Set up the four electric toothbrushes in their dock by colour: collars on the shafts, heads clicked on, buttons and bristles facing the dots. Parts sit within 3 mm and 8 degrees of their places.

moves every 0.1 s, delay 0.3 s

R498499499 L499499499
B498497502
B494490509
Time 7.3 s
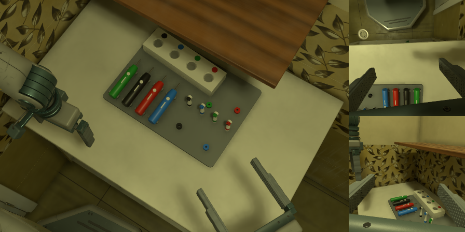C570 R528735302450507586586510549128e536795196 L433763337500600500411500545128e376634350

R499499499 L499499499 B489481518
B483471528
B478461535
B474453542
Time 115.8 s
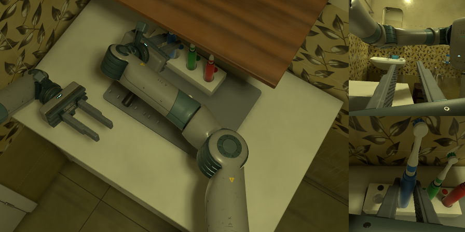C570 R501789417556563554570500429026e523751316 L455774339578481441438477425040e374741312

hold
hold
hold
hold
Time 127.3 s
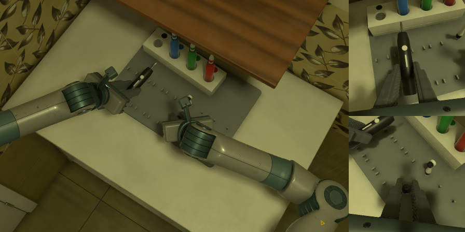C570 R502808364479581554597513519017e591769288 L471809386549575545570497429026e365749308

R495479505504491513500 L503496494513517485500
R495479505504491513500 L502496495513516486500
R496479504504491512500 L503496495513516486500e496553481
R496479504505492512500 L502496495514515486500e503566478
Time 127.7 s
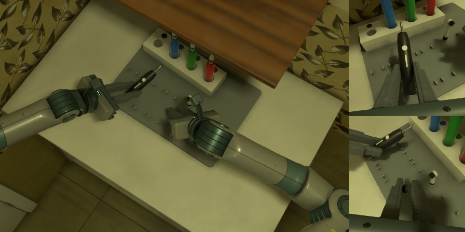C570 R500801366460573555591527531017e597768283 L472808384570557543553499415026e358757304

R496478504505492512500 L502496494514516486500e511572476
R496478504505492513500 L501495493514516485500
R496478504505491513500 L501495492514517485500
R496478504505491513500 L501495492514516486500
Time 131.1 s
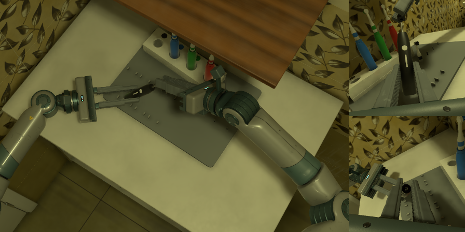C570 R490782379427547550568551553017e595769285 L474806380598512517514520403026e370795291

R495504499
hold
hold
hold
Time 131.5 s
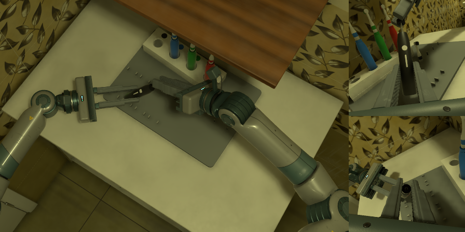C570 R488784379427547550568551553017e594771285 L474806380598512517514520403026e370795291

hold
R498501499
R497502499
R495505499
R493506499
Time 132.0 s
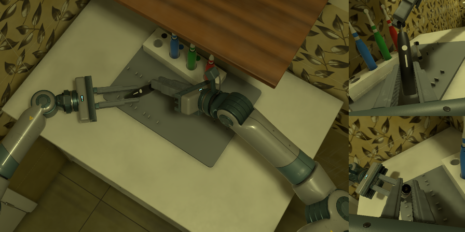C570 R487784379427547550568550553017e594771285 L474806380598512517514520403026e370795291

R493507499
R493507500
R495505500
R497503499500500500514
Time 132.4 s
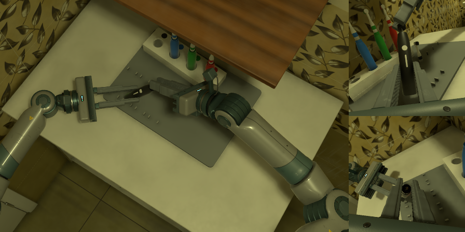C570 R485787380427547550568550553017e593772286 L474806380598512516514520403026e370795291

hold
hold
R499499499
hold
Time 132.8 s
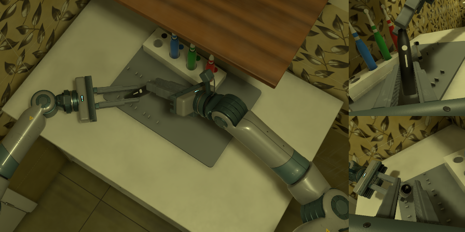C570 R484788380427547550568551553031e592773286 L474806380598512517514520403026e370795291

hold
R500498499
R502496498
R505493496
R511488493
R518485491500500499500
R525488488500500496500
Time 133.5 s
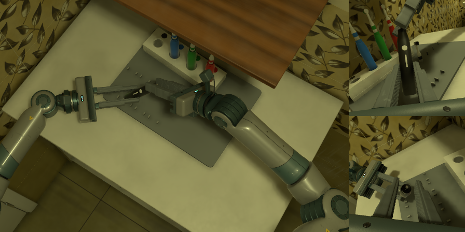C570 R485788380427547550568551553031e592773286 L474806380598512517514520403026e370795291

R529496485501499492500
R534507483502498487500
R536517481503497482500
R539523481503497479500
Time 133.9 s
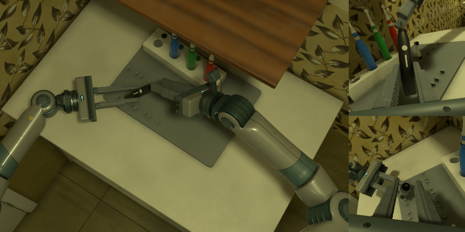C570 R492784377429549550570548553031e598769282 L474806380598512517514520403026e370795291

R539527481503497478500
R537531486503497477500
R532535491503497477497
R525538499503497478497
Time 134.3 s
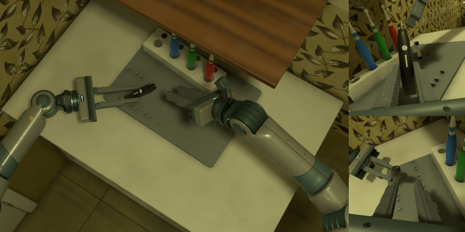C570 R503790371437560550576533556031e604765277 L474806380598512517514520403026e370795291

R519539504503497479500
R512533506502498483500
R508524505502498488500
R504513503501499493500
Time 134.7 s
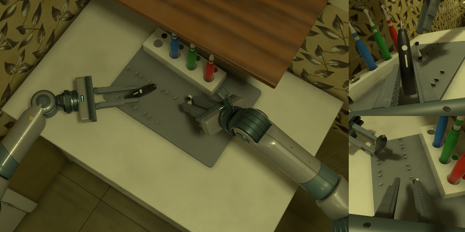C570 R513803369453573550580510560028e605764276 L474806380598512517514520403026e370795292

hold
R500501500
hold
hold
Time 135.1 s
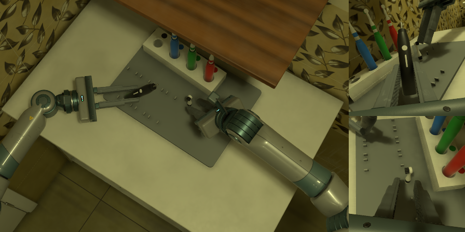C570 R516809371461577551579500561028e604765278 L474806380598512517514520403026e370795292

R498502501
R496505503500501500500
R493511507
R491515510
R490518512
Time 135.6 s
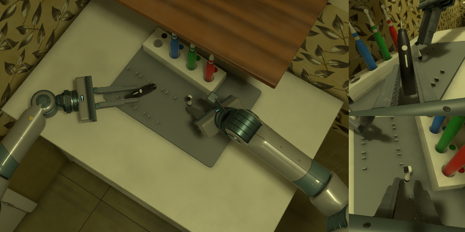C570 R515810372461577551579500561028e603765279 L474806380598512517514520403026e370795292

R490518511
R491516510
R493513508
R495509506
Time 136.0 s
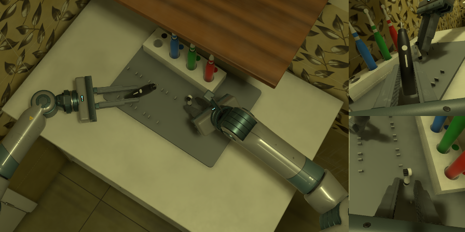C570 R513815375461577551580500561028e599768281 L474806380598512517514520403026e370795292

R496505503
R498502501
hold
hold
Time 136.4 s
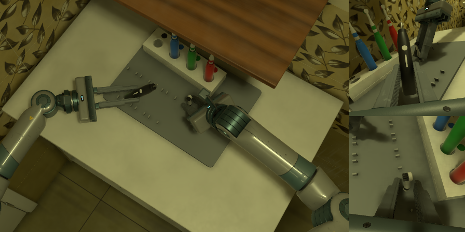C570 R511820378461577551580500560028e597770283 L474806380598512517514520403026e370795292

R500499499500500500471
hold
hold
hold
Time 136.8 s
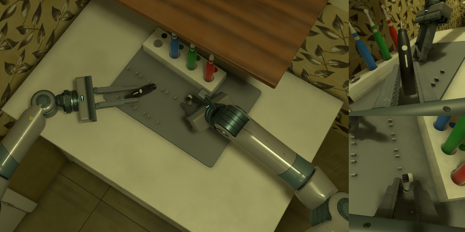C570 R510820378461577551580500560012e596770283 L474806380598512517514520403026e370795291

hold
R499499499
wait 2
R499496499
R499492499
R499484499
R500478499500501500500
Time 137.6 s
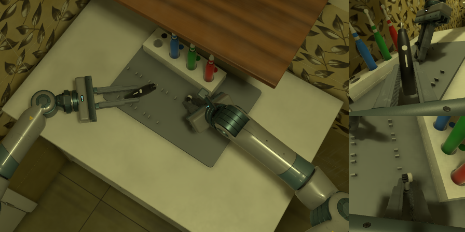C570 R511820378461577551580500560012e596770283 L474806380598512517514520403026e370795292

R500473499500502502500
R499471498499504504500
R498471498498508508500
R496473499497511512500
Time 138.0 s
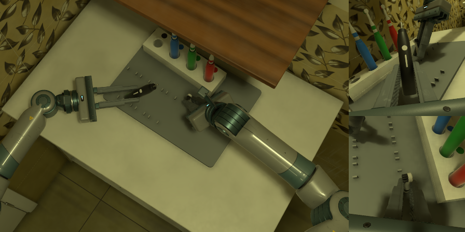C570 R510814378461577551580501560012e597768284 L474806380598512517514520403026e370795292

R495476499496515515500
R494478500496516517500
R493479500496517518500
R493480501496518519500
